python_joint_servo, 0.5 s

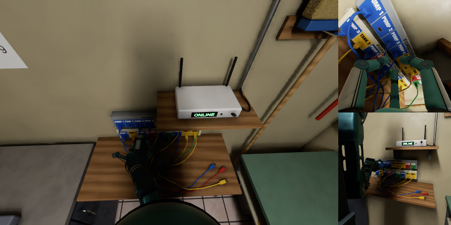R joints -22 -15 128 13 -49 58, 492 116 1079, 99 -9 -14, 0 -87 49, 31, tips 0 -24 153, 21 12 152, -20 12 153. Torso joints 779. Base. Camera 110 -2 1678, 68 -2 -73, -3 -100 0
arm.servo_j([-0.383, -0.269, 2.233, 0.231, -0.857, 1.012])
arm.gripper.move(0.031)
arm.move_thumb(0.000, -0.024, 0.153)
arm.move_index(0.021, 0.012, 0.152)
arm.move_middle(-0.020, 0.012, 0.153)
torso.move(0.779)
base.move(0.000, 0.000, 0.000)

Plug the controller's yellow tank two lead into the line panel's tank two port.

arm.servo_j([-0.266, -0.271, 2.420, 0.053, -1.154, 1.326])
arm.move_thumb(0.000, -0.023, 0.153)
arm.move_middle(-0.020, 0.011, 0.153)
